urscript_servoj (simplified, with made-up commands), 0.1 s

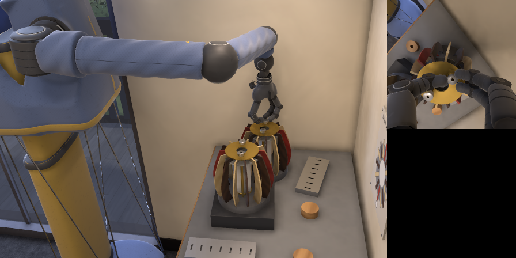R joints 85 4 -98 80 -81 -4 126, 765 161 228, 0 0 -100, 76 65 0, 14, tips 0 -19 158, 15 15 160, -15 20 161. Torso joints 904. Base. Camera 779 -1311 1071, -19 84 -51, 98 16 -10
servoj([1.4873, 0.0742, -1.7068, 1.4032, -1.4163, -0.0671, 2.1968])
rq_move(231)
set_thumb([0.000, -0.019, 0.158])
set_index([0.015, 0.015, 0.160])
set_middle([-0.015, 0.020, 0.161])
set_torso([0.904])
set_base([0.000, 0.000, 0.0000])

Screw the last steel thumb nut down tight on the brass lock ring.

servoj([1.5140, 0.0737, -1.7415, 1.4119, -1.3868, -0.0359, 1.8056])
rq_move(218)
set_thumb([0.000, -0.024, 0.158])
set_index([0.015, 0.019, 0.160])
set_middle([-0.015, 0.025, 0.161])
